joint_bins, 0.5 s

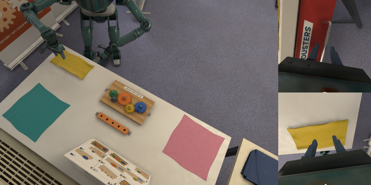R joints 100 35 -90 74 -84 97 68, 553 -216 914, 0 1 -100, -47 -88 -1, 51. L joints 63 39 -94 103 -143 29 -42, 496 19 702, 47 -61 -64, -56 35 -75, 37. Torso joints 260. Base. Camera 1345 231 1955, -42 8 -90, 6 100 6

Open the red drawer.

128 128 128 128 128 128 128 118 126 122 128 121 127 126 127 85 128 128 128 128
